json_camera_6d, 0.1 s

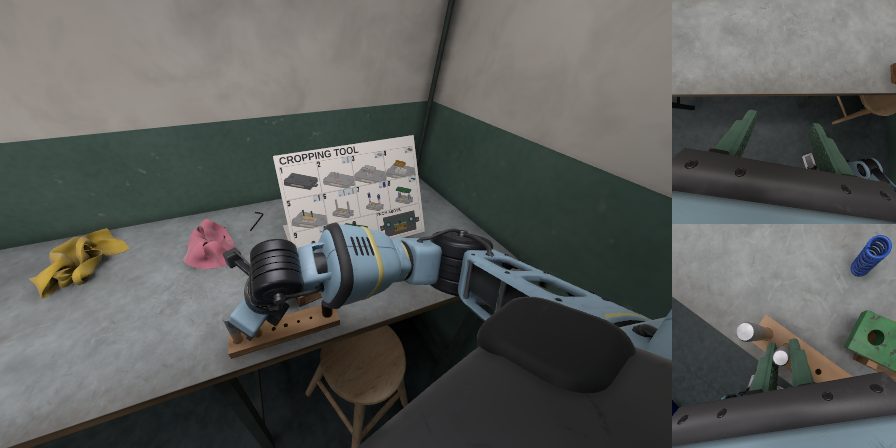R -165 192 513, -38 60 70, 40 -58 71, 15. L -469 282 285, -5 40 92, 99 -6 8, 68. Base. Head -32 39. Camera 545, 0 -78 -63
{"right": {"position": [-0.165, 0.192, 0.513], "rotation": [-0.830, -0.557, 0.021, 0.403, -0.575, 0.712], "gripper": 0.015}, "left": {"position": [-0.469, 0.282, 0.285], "rotation": [-0.090, -0.916, 0.392, 0.995, -0.063, 0.080], "gripper": 0.068}, "base": [0.000, 0.000, 0.000], "head": [-0.558, 0.682]}

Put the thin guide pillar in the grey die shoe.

{"right": {"position": [-0.165, 0.183, 0.506], "rotation": [-0.830, -0.557, 0.020, 0.403, -0.575, 0.712], "gripper": 0.000}, "left": {"position": [-0.469, 0.282, 0.285], "rotation": [-0.090, -0.916, 0.392, 0.995, -0.063, 0.080], "gripper": 0.068}, "base": [0.000, 0.000, 0.000], "head": [-0.557, 0.682]}
